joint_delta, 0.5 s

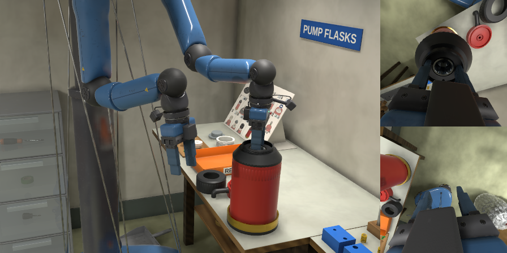R joints 15 -7 117 1 -101 -6, 410 -303 265, 17 -3 -99, -15 -99 0, 60. L joints -30 30 69 0 -98 -142, 536 -51 261, 0 0 -100, -14 99 0, 58. Torso joints 836. Base. Camera 866 -1228 735, -40 85 -33, 90 43 2

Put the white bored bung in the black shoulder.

R499499501499500501500 L549445632500422556498 B500500500
